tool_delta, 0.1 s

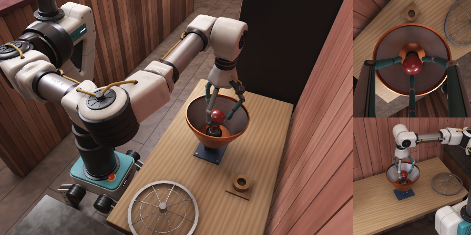R 136 617 618, 0 100 0, -100 0 6, 65, tips 0 -39 200, 33 19 199, -34 20 199. Camera 793, 0 71 70, 100 0 0

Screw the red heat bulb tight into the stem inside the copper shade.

R500499500500500502480t500512500i490494500m510494500
